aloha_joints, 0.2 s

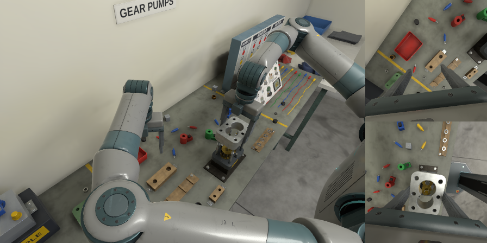R joints 106 24 -96 121 -78 83 8, 468 -45 192, 0 0 -100, -100 4 0, 96. L joints 98 38 -94 90 96 -91 11, 664 238 172, 0 0 -100, -64 -76 0, 98. Torso joints 715. Base. Camera 271 525 777, 45 -56 -69, -76 -65 4
[1.703, 0.670, -1.637, 1.571, 1.670, -1.586, 0.198, 0.77, 1.851, 0.417, -1.682, 2.109, -1.358, 1.444, 0.136, 0.75, 0.715, 0.000, 0.000, 0.000]

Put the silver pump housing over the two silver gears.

[1.703, 0.670, -1.637, 1.572, 1.670, -1.585, 0.199, 0.77, 1.834, 0.405, -1.688, 2.117, -1.370, 1.438, 0.112, 0.67, 0.715, 0.000, 0.000, 0.000]
